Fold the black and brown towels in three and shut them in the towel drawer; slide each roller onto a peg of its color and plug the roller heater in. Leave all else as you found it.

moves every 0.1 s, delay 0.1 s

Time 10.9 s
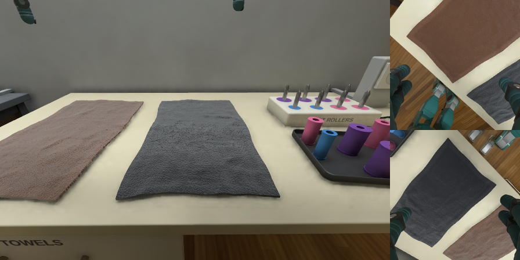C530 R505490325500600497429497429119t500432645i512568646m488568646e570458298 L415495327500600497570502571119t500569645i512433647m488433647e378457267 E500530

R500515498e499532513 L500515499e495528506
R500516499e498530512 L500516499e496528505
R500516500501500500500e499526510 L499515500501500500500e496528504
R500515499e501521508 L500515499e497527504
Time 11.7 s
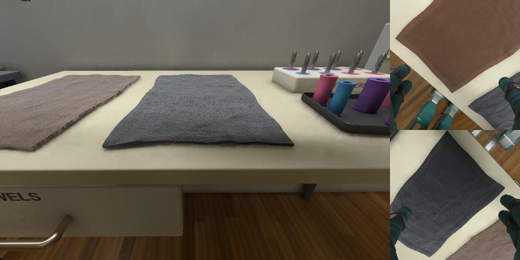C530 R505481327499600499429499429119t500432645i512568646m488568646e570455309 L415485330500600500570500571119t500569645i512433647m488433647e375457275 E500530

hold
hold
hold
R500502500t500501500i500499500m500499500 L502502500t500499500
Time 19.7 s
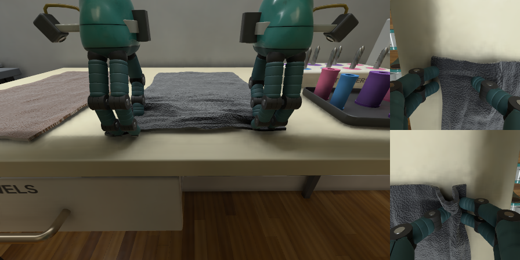C530 R525530313500600501501501400020t500481644i512518646m488518646e599472299 L475530312500600500500500600042t500530645i512471647m488471647e402478299 E500530

Rt500487501i500512501m500512501 L500502500i500493501
Rt500490501i500510501m500509501 Lt500505501
hold
Rm500505501 Li500498501
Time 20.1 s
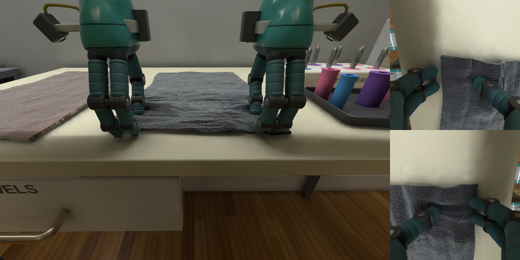C530 R525530313500600501501501400039t500471645i512527646m488527646e599472299 L475530312500600500500500600046t500532646i512466648m488471647e402478299 E500530

Rt500507499i500495499m500495499 L499502501t500502501i500505499
Rt500520494i500485496m500485496 Lt500501501i500506499
Rt500530487i500476492m500477492 Li500505499
Rt500524490i500480494m500480494 Lt500500501
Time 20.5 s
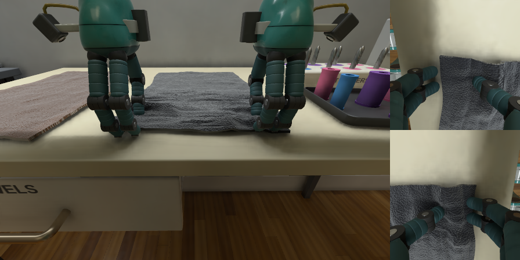C530 R525530313500600500501500400010t500488640i512515643m488515643e599473299 L475530312500600500500500600044t500532646i512470647m488471647e402478299 E500530

Rt500510497i500490498m500490498 Lt500500501
R500501500t500499503i500494500m500499502 L500503500t500499500
R500502500t500496504i500499501m500501502
Rt500495504i500500501m500501502
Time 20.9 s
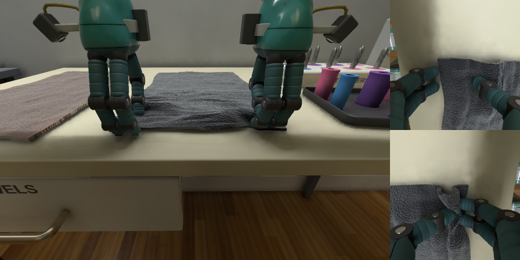C530 R525530313500600500501500400002t500492639i512512644m488511643e599473299 L475530312500600501500499600042t500531646i512471647m488471647e402478299 E500530

Rt500495504i500501501m500502502 L500502499
Rt500495503i500502502
R500503500m500503502 L500503500t500499499
Rt500496502 Lt500498499
R500503500
Lt500498500
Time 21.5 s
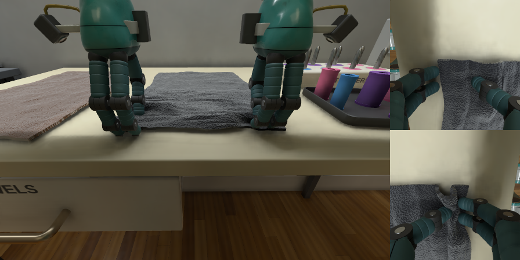C530 R525530313500600501501501400008t500487644i512512645m488512645e599473299 L475531312500600501500499600041t500530645i512471647m488471647e402478299 E500530

R500502500t500497502
hold
Ri500502501
L499503499
hold
hold
Ri500502501
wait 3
Lt500498501
R500502500
hold
L500503499
Rm500502501
Lt500499500
R500503500
L499502499t500494500i500506500m500505500
Rt500496501i500504501m500504501 Lt500495500
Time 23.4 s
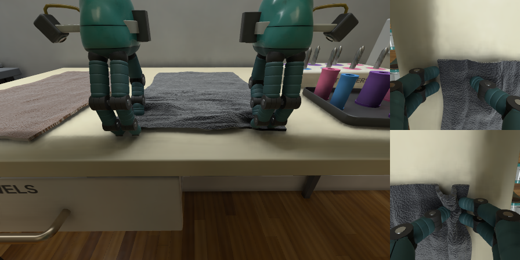C530 R525530313500600501501501400009t500486644i512513645m488512645e599472299 L475531312500600501500499600040t500529646i512471647m488472647e402478299 E500530

Rt500492501i500507501m500508501 L500503499m500505500
R501502500t500490501i500509501m500510501 Lt500481493i500514496m500514496
Rt500491501i500509501m500509501 Lt500467484i500525490m500525490
Rt500493501i500508501m500508501 Lt500471486
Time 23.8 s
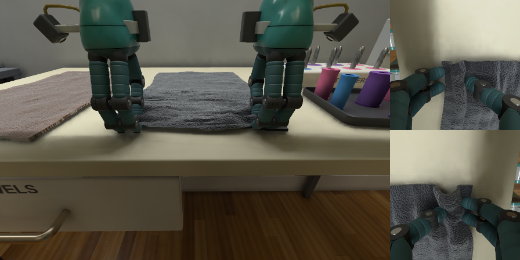C530 R525530313500600501501501400023t500479645i512519646m488519646e599472299 L475531312500600500500500600006t500509640i512487644m488486643e402478299 E500530

Rt500494501i500507501m500507501 Lt500487495i500512496m500512496
Rt500495501 L500501500t500497500i500505499m500504500
Ri500504501m500504501 L500502500t500502503i500501501m500500502
R500503500t500501500i500501500m500500501 Lt500503503i500500501m500499502
Rt500512496i500491498m500491498 L499503500t500504503i500499501m500498501
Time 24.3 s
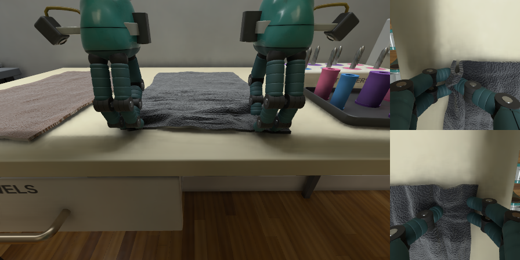C530 R525530313500600501501501400031t500475645i512524646m488523646e599472299 L475531312500600500500500600000t500507640i512489644m488489644e402478299 E500530

Rt500523491i500483494m500483494 Lt500504503i500499502m500498502
Rt500531484i500475490m500475490 L500503500t500504502
Rt500532480i500472487m500472487 Lt500506503i500497502m500496502
Rt500522488i500480492m500480492 L500503500t500509503i500495502m500494502
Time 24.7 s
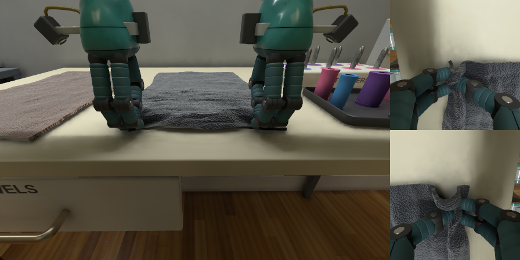C530 R525531313500600500501500400000t500493639i512510642m488510642e599473299 L475531312500600500500500600003t500509643i512489645m488489645e402478299 E500530

R500501500t500517492i500485495m500484494 Lt500510503i500493502m500492502
R500502500t500513495i500489497m500487496 L499503500t500509502i500493502
R500503500t500509497i500492498m500491497 L499503500t500508502i500493502m500493502
Rt500504499i500495499m500494499 L500503500t500508502i500493502m500494502
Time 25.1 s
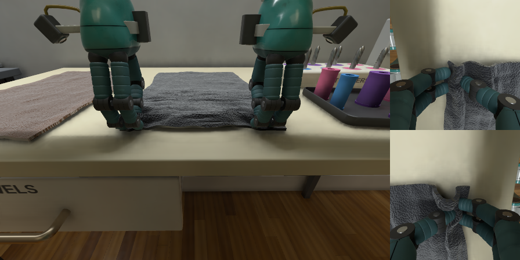C530 R525531313500600501501501400000t500493641i512510644m488510644e599473299 L475531312500600500500500600015t500516644i512485646m488484646e402478299 E500530

Rt500499502i500499501m500499501 L500503500m500494502
Rt500500501m500498500 Lt500499501i500500501m500501501
Rt500503500i500497500m500496500 L499503500t500483493i500513495m500513495
Rt500501500i500499500m500498500 L499502500t500467482i500526488m500526488
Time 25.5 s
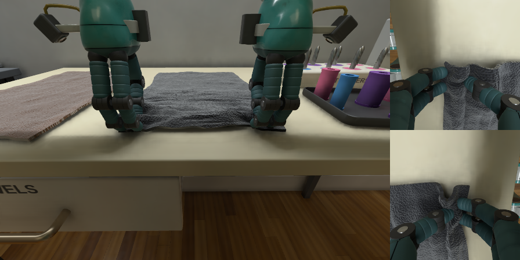C530 R525530313500600501501501400001t500492642i512509644m488510644e599473299 L475530312500600500500500600019t500519645i512483647m488483647e402478299 E500530

R500503500t500500501i500500501m500499501 Lt500461473i500533482m500533482
R500502500t500503499i500497499m500497499 L500501501t500471479i500526485m500525486
Rt500513494i500489496m500489496 L500502501t500471479i500526485m500525486
Rt500524486i500481490m500480490
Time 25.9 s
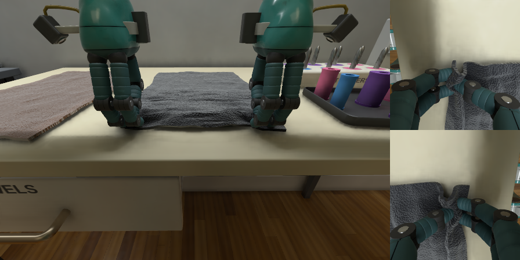C530 R525530313500600500501500400001t500491643i512509645m488510645e599473299 L475531312500600500500500600000t500506640i512492643m488493643e402478299 E500530

Rt500523487i500481491 L500502500i500526485
Rt500521488i500482492m500482492 Lm500525486
Rt500519490i500484493m500484493 L500502500
Rt500517491i500486494m500485494
Rt500515493i500487495m500487495 L500503500
Rt500513493i500489495m500488495
Rt500511495i500490496m500490496
Rt500516492i500486494m500486494
Rt500528481i500476487m500476487
Rt500534473i500470482m500470482
Rt500534473
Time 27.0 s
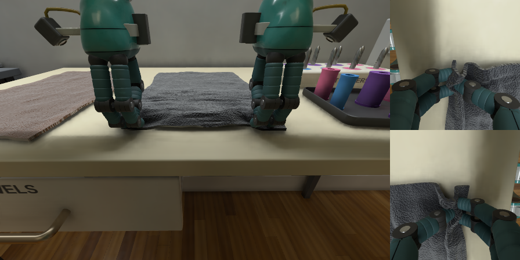C530 R525530313500600500501500400000t500493643i512508645m488509645e599473299 L475531312500600500500500600000t500506640i512492643m488493643e402478299 E500530

Rt500534473i500470482m500470482
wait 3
R501499500 L500498500
R501494499 L500493499
R500488498 L501486498i500527485
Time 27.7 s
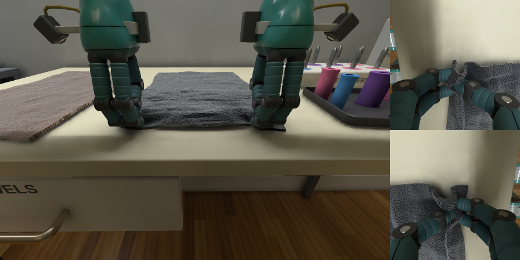C530 R525529312500600500501500400000t500493643i512508645m488508645e599472299 L475530312500600500500500600000t500506640i512492643m488493643e402478299 E500530

R500483496 L501480497
R500481493 L500480494
R500482491 L500481492t500471478m500525485
R500484489 L500482489t500470478
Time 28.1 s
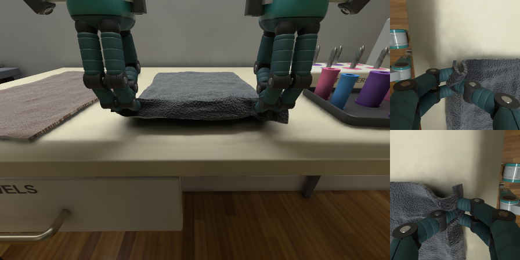C530 R525521310500600501501501400000t500493643i512508645m488508645e599468299 L475521310500600500499500600000t500506640i512493643m488493643e402473299 E500530

R500485486 L500485486
R500486484 L500487484
R500488483 L500487483
R500489483 L500488482
